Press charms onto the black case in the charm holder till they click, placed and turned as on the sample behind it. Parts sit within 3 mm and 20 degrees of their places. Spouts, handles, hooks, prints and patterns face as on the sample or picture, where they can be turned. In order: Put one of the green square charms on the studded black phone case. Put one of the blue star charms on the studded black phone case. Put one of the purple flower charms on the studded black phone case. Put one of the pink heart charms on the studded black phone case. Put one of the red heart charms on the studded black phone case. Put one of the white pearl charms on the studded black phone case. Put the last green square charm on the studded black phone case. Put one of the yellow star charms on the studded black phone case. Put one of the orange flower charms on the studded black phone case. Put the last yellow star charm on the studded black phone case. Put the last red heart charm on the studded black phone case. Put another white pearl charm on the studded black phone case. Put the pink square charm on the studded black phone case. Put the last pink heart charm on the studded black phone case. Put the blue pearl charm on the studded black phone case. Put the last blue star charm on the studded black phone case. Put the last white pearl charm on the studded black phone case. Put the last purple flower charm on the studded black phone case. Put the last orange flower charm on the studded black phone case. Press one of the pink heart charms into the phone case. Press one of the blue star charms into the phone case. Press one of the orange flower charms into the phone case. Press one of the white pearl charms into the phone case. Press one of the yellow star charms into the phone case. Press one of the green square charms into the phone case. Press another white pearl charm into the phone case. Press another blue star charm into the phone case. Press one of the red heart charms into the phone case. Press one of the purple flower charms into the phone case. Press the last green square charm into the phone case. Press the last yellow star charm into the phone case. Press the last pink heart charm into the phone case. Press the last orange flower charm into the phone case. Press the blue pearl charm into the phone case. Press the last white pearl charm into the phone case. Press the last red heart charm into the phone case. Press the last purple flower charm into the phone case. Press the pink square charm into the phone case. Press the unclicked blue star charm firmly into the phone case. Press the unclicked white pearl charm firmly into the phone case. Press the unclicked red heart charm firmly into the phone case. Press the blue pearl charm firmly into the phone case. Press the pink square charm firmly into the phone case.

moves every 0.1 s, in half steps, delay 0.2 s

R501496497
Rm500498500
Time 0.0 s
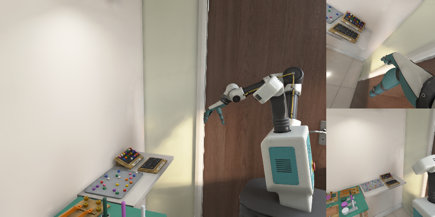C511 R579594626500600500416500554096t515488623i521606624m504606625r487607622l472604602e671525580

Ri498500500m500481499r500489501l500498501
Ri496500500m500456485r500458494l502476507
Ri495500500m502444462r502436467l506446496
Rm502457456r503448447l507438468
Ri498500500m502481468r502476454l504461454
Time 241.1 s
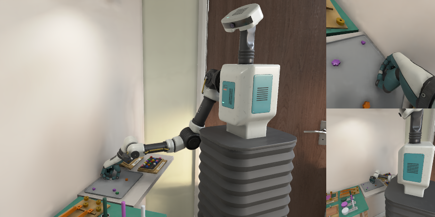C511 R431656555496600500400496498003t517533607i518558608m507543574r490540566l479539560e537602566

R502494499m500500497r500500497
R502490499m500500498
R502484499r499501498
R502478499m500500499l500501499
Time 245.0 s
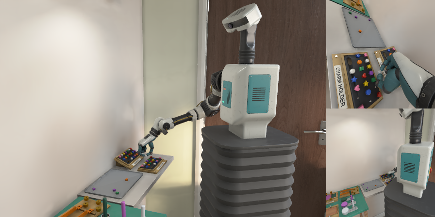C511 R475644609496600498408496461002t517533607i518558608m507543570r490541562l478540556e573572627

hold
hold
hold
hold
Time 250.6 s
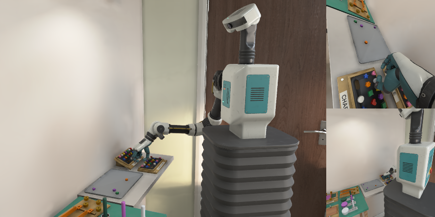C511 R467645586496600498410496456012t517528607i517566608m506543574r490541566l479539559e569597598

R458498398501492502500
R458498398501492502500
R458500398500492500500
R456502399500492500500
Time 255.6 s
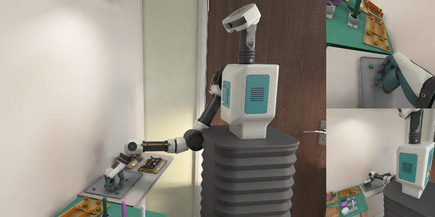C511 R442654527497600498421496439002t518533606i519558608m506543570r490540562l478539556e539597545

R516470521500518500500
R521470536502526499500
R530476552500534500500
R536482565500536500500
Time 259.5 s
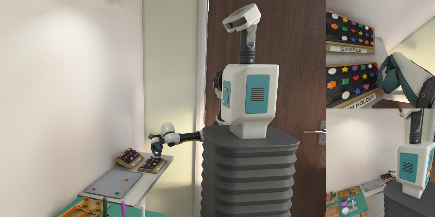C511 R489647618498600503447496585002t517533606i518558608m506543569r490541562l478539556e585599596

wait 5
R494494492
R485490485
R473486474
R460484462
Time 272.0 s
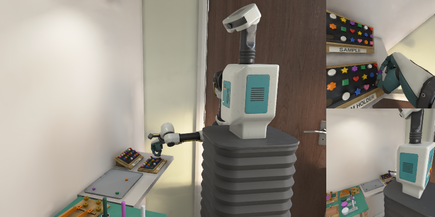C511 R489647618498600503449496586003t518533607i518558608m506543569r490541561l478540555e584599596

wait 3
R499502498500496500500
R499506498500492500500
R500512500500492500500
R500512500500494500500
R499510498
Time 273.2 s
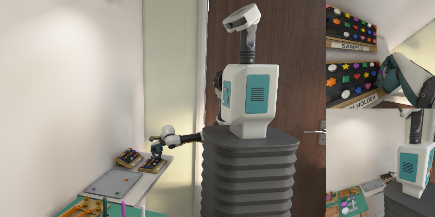C511 R489651618498600503445496583003t518533607i518558608m506543569r490541561l478540555e585599595

hold
hold
Rt499501499i500499499
Rt499500500i500499500
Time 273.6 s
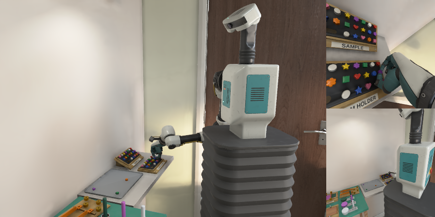C511 R489651618498600503445496583003t518533607i518558608m506543569r490541561l478540555e585599595

R499496498t500498500i500502500
Rt501495501i500504500
Rt500493500i499508499m500500501r500500501l500500501
Rt500496500m500500502r500500502l500499502
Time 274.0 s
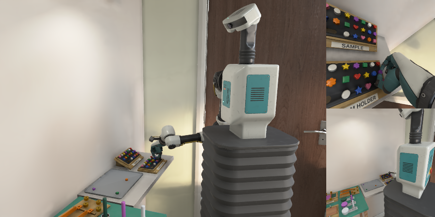C511 R489651618498600503445496583004t518532607i518559609m506543569r490541561l478540555e585599595

Rt499499500i499503500m500500504l501499503
Rr500500502
Rt500501500r500500502l500500502
R501496497m500500501
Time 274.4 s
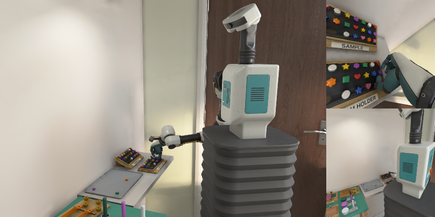C511 R489651618498600503445496583012t518527607i517566608m506543572r490541563l479539558e585599595

R501494497r500500502l500500501
R499492498r500499501
R499488498
R499482498
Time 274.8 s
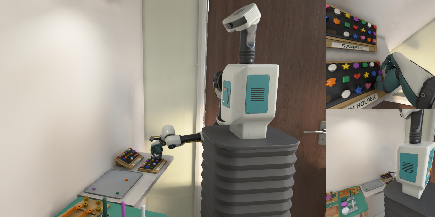C511 R489651618498600503445496583012t518528607i517566608m506543574r490541565l478539559e585599595

R496478493502494499500
R493478486502488499500
R485480472500480500500
R475484457500472500500
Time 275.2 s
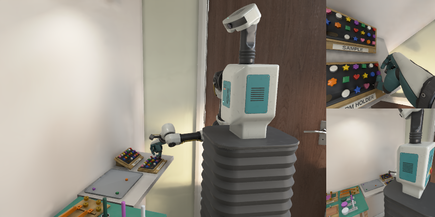C511 R489648618498600503443496582011t518528607i517566608m506543574r490540566l479539559e585598597

R463490438501464502500
R455494422501462502500
R449496412500460500500
R446498406500460500500
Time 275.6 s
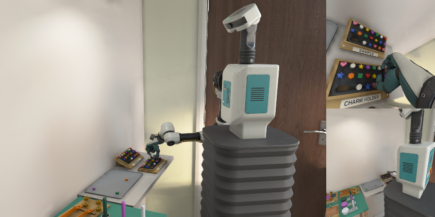C511 R483645608497600503427495568011t518528607i517566608m506543574r490540566l479539559e584600593

R444498403500460500500
R445498400500460500500
R446500402498460501500
R444504403498460501500
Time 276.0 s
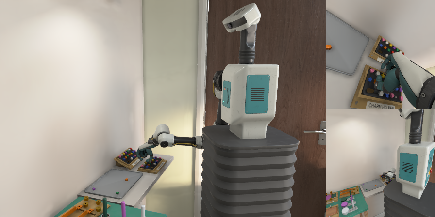C511 R472645589496600502411496544011t518528607i517566608m506543574r490540566l479539559e577606577

R446508406500460500500
R448512410500460500500
R455516419500460500500
R463518434498460501500
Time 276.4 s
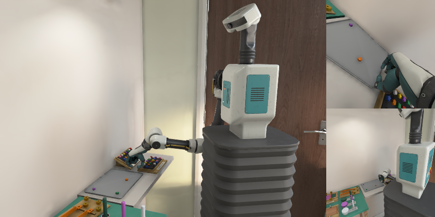C511 R461647569496600501402496517011t518528607i517566608m506543574r490540566l479539559e567607562

R473516449498462501500
R481514465501466502500
R488510477501474502500
R495504487498484501500
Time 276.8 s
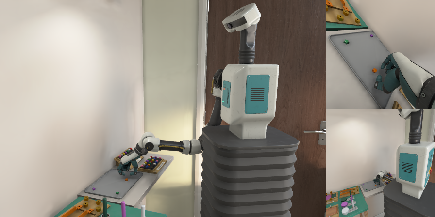C511 R453651556496600500401496490011t518528607i517566608m506543574r490540566l479539559e559606556

R499500494
R501498497500498500500
R501498497
hold
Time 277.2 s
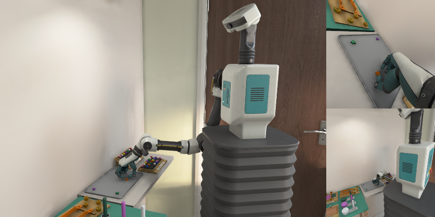C511 R452653554496600499402496480011t518528607i517566608m506543574r490540566l479539559e556605556

hold
hold
hold
hold
R502496499
hold
hold
hold
R502498499
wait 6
R504502498
R505506497500498500500
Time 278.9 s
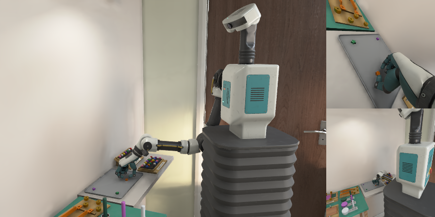C511 R452653554496600499402496479011t518528607i517566608m506543574r490540566l479539559e557605556

R505510497
R504508498
R501506497
R501502497
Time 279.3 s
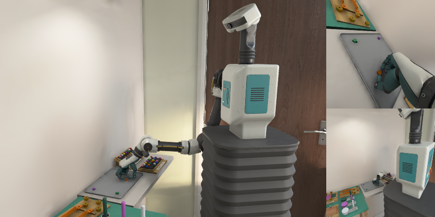C511 R453655554496600499402496479011t518528607i517566608m506543574r490540566l479539559e557605556

hold
hold
R502498499t500505500i501494500
R502500499
R502502499i501494500
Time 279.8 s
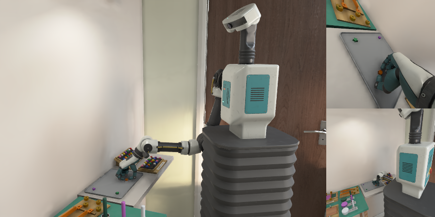C511 R453655554496600499402496479011t518528607i517566608m506543574r490540566l479539559e557605556

Ri501494499
Ri501494500
Rt500498499i500499499
Rt500499499i500499499m500500499r500501498l500500499
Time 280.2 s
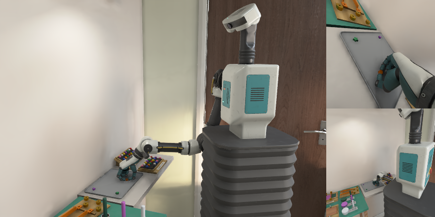C511 R453656554496600499402496479003t518532607i519559608m506543574r490540566l479539559e557605556

Rt500501498i500498498m500500497l500500498
Rt500504499i500497499r500500497l500500497
R501494497m500500497r500500498
R501488497t500502500r500500498
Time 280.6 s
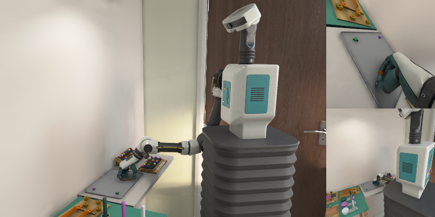C511 R453656554496600499402496479004t517531606i519557608m506543572r490541564l478539558e557605556

R501480497l501501499
R502476499
R504472503
R509470509
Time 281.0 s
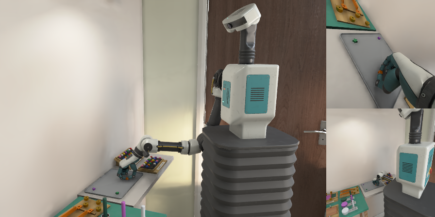C511 R453654554496600499402496479003t518533607i518558608m506543570r490541562l479540556e557605556

R517470520500502500500
R528472535t500502499
R539476552500504500500
R548482565
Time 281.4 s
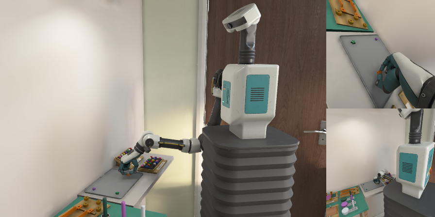C511 R455648557496600499402496479002t518533607i518557608m506543570r490541562l479540556e559606558

R555488575500504500500t500501499
R560492579
R562496580500502500500
R562498583500504500500
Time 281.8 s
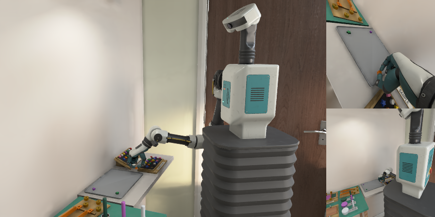C511 R465645571496600499402495482002t518533607i518557608m506543570r490541562l479540556e568606572

R562498583
R562498583499504498500
R558498580
R553498576502504499500
